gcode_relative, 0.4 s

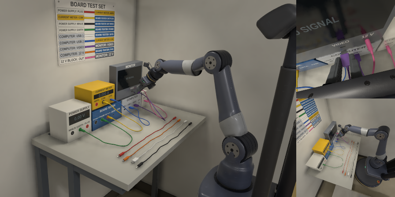R 682 -148 147, 67 0 -74, 0 -100 0, 19. Base. Camera -85 1008 569, 49 -81 -32, -85 -53 6

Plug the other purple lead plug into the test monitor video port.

G91 G1 X5.2 Y0.2 Z0.1 A0.0 B0.0 C0.0 S0.0
